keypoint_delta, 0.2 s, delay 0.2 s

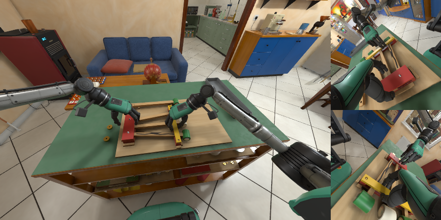R 57 432 318, -5 100 -1, -99 -5 -15, 18, tips 15 31 124, 24 64 125, 6 64 125, -10 43 56, -22 42 51. L -170 409 325, 3 100 0, -99 3 -14, 62, tips 15 -8 124, 24 -85 125, 7 -85 125, -10 -41 66, -21 -39 60. Base. Head -8 37. Camera 485, 1 71 71, 100 -2 0

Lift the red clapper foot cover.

R500500500486499498515501502t501510497i499494499m499495498r500500500l500500500 L500521499495500500504500501t500500500i500500500m500500500r500500499l500500500 B500500500
